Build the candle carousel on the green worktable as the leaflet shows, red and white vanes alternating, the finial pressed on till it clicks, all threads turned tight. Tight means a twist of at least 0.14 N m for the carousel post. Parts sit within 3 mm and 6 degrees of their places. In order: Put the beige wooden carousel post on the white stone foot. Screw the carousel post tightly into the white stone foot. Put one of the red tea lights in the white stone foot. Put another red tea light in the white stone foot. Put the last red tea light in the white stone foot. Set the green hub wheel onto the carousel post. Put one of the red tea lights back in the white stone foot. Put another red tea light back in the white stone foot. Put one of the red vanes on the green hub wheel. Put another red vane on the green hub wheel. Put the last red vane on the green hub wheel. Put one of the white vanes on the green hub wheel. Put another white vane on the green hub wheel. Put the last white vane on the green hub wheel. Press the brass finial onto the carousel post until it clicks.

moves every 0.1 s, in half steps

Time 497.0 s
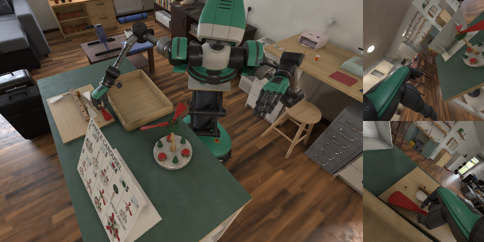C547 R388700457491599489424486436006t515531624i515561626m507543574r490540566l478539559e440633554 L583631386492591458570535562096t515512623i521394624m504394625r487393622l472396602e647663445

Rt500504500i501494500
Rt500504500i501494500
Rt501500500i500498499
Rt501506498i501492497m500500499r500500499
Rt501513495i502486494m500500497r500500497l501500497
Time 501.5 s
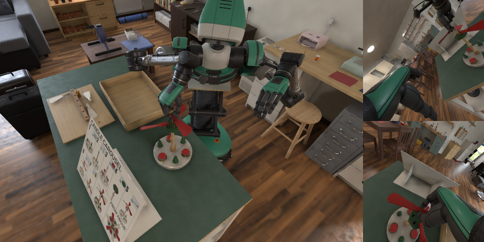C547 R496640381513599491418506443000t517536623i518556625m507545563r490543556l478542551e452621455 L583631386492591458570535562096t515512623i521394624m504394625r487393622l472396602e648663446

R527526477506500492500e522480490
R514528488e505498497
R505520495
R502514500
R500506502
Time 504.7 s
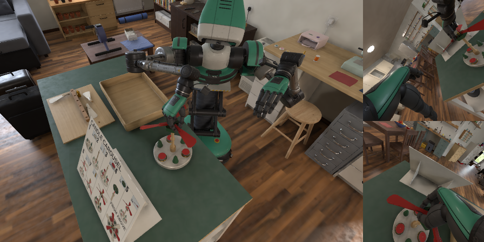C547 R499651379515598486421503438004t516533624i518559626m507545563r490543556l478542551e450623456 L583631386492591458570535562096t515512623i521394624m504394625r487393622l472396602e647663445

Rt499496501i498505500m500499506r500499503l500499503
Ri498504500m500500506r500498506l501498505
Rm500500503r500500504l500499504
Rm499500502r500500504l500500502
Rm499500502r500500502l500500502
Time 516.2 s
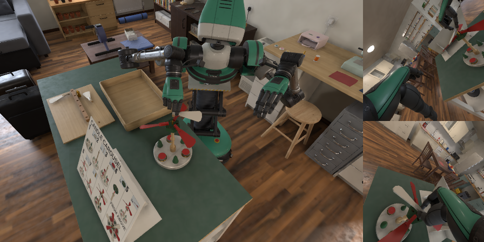C547 R499639389496600495506496400000t518538624i516557625m506545562r489543556l478542551e440626466 L583631386492591458570535562096t515512623i521394624m504394625r487393622l472396602e648663446

R518528489504496499500
R507520496
R502514500t500516494
hold
hold
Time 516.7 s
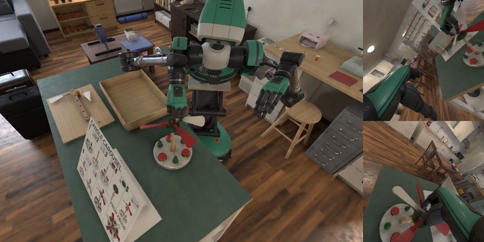C547 R502645387496600497508497400000t518538624i516557625m506545562r489543556l478542551e441628464 L583631386492591458570535562096t515512623i521394624m504394625r487393622l472396602e648663446

hold
R500500502500496500500
R500500500501490498500
R498502500503482495500
R498504499505476495500
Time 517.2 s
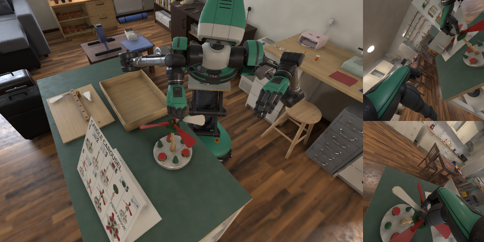C547 R502645387498600498515498401000t517538624i516557625m506545562r489543556l478542551e440629465 L583631386492591458570535562096t515512623i521394624m504394625r487393622l472396602e648663446

R498506499503474495500
R500506500503480495500
R500506500501488498500
R500508500
R500510502t499516494
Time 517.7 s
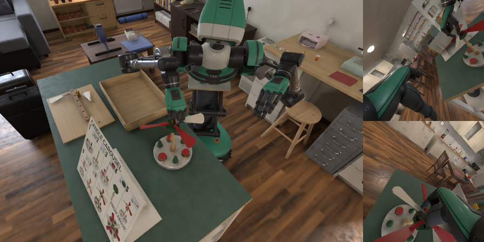C547 R502647387501600500530499405000t517538624i516557625m506545562r489543556l478542551e439631466 L583631386492591458570535562096t515512623i521394624m504394625r487393622l472396602e648663446

R500510502
R500510500
R500510500
R500510500
R500506500
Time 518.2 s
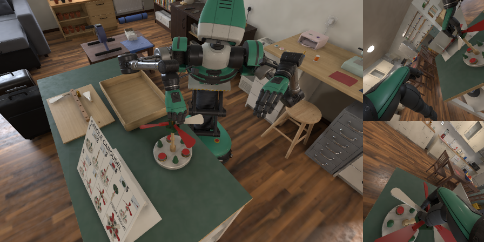C547 R502650387501600500530499405000t516538624i516557625m506545562r489543556l478542551e438632466 L583631386492591458570535562096t515512623i521394624m504394625r487393622l472396602e648663446

R500504500
hold
hold
Rt500512496i502487495
Rt500504499i501495499
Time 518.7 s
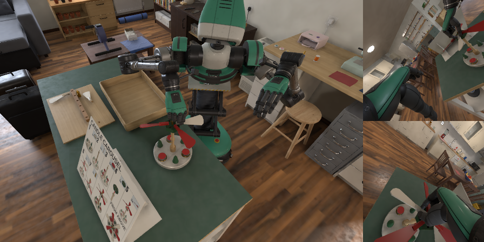C547 R502650387501600500530499405000t516538624i516558625m506545562r489543556l478542551e438633466 L583631386492591458570535562096t515512623i521394624m504394625r487393622l472396602e648663446

Rt500499500i500501500
Rt500499500i500501500
Rt500498500i500502500
Rt500498500i500502500
Rt499493500i499505500m500500502r500499501l500499501
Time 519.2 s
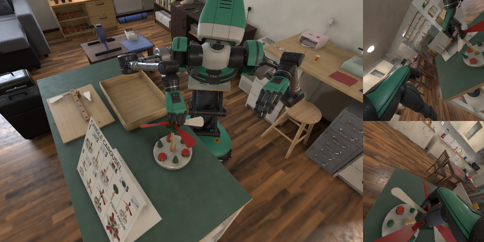C547 R502650387501600500530499405003t517535624i516561626m506545562r490543556l478542551e438633466 L583631386492591458570535562096t515512623i521394624m504394625r487393622l472396602e648663446

Rt499492500i499505500r501497503l500500503
Rt498492500m500499507r500498506l500499504
Rt499494500i500503500m500497506l501498506
Rt499499500i500500499m500499506r500500503
Ri500499500m500500505r500500502l500500502
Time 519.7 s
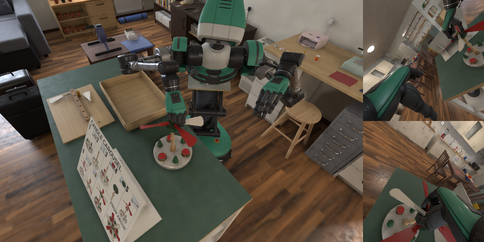C547 R502650387501600500530499405013t515527624i515565625m507543571r490540562l478540558e438633466 L583631386492591458570535562096t515512623i521394624m504394625r487393622l472396602e648663446

Rr500500502l500500502
Rt500501500r500500502
Rt500501500m500500501r500500502
Rr500500502l501499501
R500496500
R500494500
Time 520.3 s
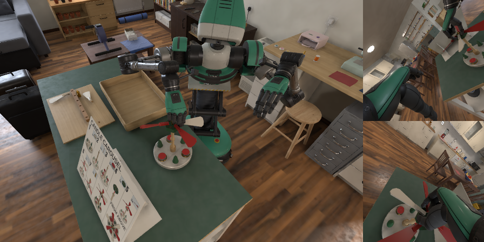C547 R502650387501600500530499405011t515528624i515565626m507543574r490540566l479539560e438633466 L583631386492591458570535562096t515512623i521394624m504394625r487393622l472396602e648663446

R500488502
R499484502
R493476504e499488504
R486470510498504499500e495486512
R472470519493508498500
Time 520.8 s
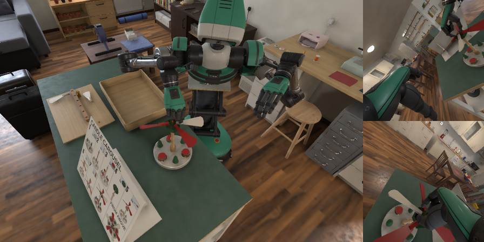C547 R500645388501600499529498404011t515528624i515565626m507543574r490540566l479539560e438630467 L583631386492591458570535562096t515512623i521394624m504394625r487393622l472396602e648662446

R458474529491510498500
R440484539487516499500
R425496545484520500500
R413512540484522500500
R405524531484522502500
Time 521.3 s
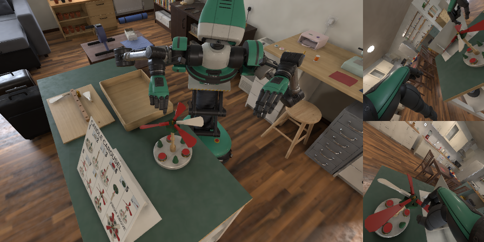C547 R483642397501599485513485402011t515528624i515565626m507543574r490540566l479539560e428635485 L583631386492591458570535562096t515512623i521394624m504394625r487393622l472396602e648662446

R400528520484520504500
R398528512484520504500
R399530508487522505500
R397530509489522507500
R399528516491520506500
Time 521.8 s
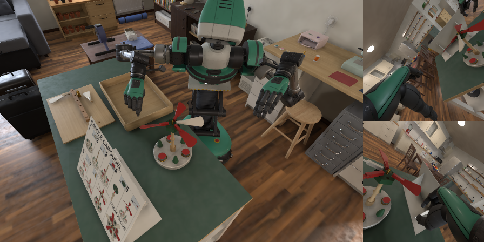C547 R455650401492596473495472404011t515528624i515565626m507543574r490540566l479539560e423640508 L583631386492591458570535562096t515512623i521394624m504394625r487393622l472396602e648662446

R399526526493520504500e501516572
R404526538495520503500e506518568
R408528547499520502500e511516569
R413528556502520500500e515510568
R415528564504520499500e518514566
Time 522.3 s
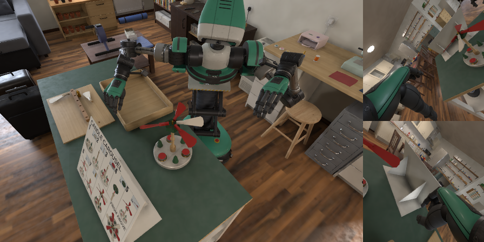C547 R428658412485595472478469408011t515528624i515565626m507543574r490540566l479539560e426644528 L583631386492591458570535562096t515512623i521394624m504394625r487393622l472396602e648663446

R420528569504520499500e522510567
R425530572503520497500e526508566
R428530575505520497500e529508567
R431530579505522495500e531510560
R431530579504522493500e532508556
